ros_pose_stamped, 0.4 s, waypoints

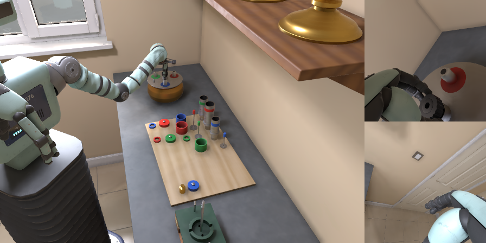R 497 -261 632, 0 0 -100, 100 0 0, 81, tips 13 -10 103, 18 89 104, 3 90 105. L 159 804 151, -1 4 -100, 38 -93 -4, 36, tips 13 -15 104, 20 -64 106, 5 -64 105. Base. Camera 841 -446 920, -33 71 -62, 91 42 0
right_pose: {position: {x: 0.4972, y: -0.2607, z: 0.6316}, orientation: {x: 0.707, y: 0.707, z: 0.000, w: 0.002}}
right_gripper: {position: 0.0806}
right_thumb: {thumb_x: 0.0126, thumb_y: -0.0103, thumb_z: 0.1033}
right_index: {index_x: 0.0178, index_y: 0.0890, index_z: 0.1043}
right_middle: {middle_x: 0.0034, middle_y: 0.0896, middle_z: 0.1053}
left_pose: {position: {x: 0.1587, y: 0.8044, z: 0.1508}, orientation: {x: -0.981, y: -0.191, z: 0.000, w: 0.020}}
left_gripper: {position: 0.0365}
left_thumb: {thumb_x: 0.0129, thumb_y: -0.0149, thumb_z: 0.1044}
left_index: {index_x: 0.0203, index_y: -0.0638, index_z: 0.1056}
left_middle: {middle_x: 0.0049, middle_y: -0.0640, middle_z: 0.1052}
base: {forward: 0.0000, left: 0.0000, turn_left: 0.000}

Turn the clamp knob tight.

right_pose: {position: {x: 0.4967, y: -0.2608, z: 0.6317}, orientation: {x: 0.707, y: 0.707, z: 0.000, w: 0.001}}
left_pose: {position: {x: 0.1591, y: 0.8048, z: 0.1514}, orientation: {x: -0.833, y: -0.553, z: 0.002, w: 0.003}}
left_gripper: {position: 0.0353}
left_thumb: {thumb_x: 0.0129, thumb_y: -0.0162, thumb_z: 0.1044}
left_index: {index_x: 0.0203, index_y: -0.0618, index_z: 0.1056}
left_middle: {middle_x: 0.0049, middle_y: -0.0625, middle_z: 0.1052}
base: {forward: 0.0000, left: -0.0001, turn_left: 0.000}
